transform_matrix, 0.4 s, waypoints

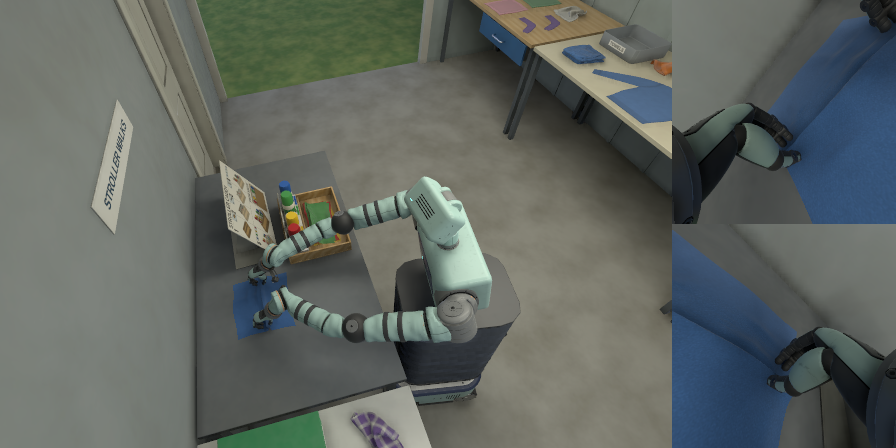R 748 -149 18, 0 0 -100, 100 -8 0, 17, tips 13 25 104, 18 54 105, 3 54 105. L 715 36 16, -2 0 -100, -100 -10 2, 16, tips 13 -25 105, 17 -54 105, 3 -54 105. Base. Camera 408 690 1356, 0 -64 -77, -99 8 -7
right matrix: 0.075 0.997 -0.003 0.748 0.997 -0.075 0.001 -0.149 0.001 -0.003 -1.000 0.018; gripper: 0.017; thumb: 0.013 0.025 0.104; index: 0.018 0.054 0.105; middle: 0.003 0.054 0.105
left matrix: 0.096 -0.995 -0.017 0.715 -0.995 -0.096 -0.005 0.036 0.003 0.018 -1.000 0.016; gripper: 0.016; thumb: 0.013 -0.025 0.105; index: 0.017 -0.054 0.105; middle: 0.003 -0.054 0.105
base: 0.000 0.000 0.000

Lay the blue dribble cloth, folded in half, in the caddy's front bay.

right matrix: 0.076 0.997 -0.012 0.752 0.997 -0.076 0.003 -0.148 0.002 -0.013 -1.000 0.019; gripper: 0.036; thumb: 0.013 0.015 0.104; index: 0.018 0.063 0.105; middle: 0.003 0.064 0.105
left matrix: 0.096 -0.995 -0.018 0.720 -0.995 -0.096 -0.005 0.037 0.004 0.018 -1.000 0.019; gripper: 0.036; thumb: 0.013 -0.015 0.105; index: 0.017 -0.063 0.105; middle: 0.003 -0.064 0.105
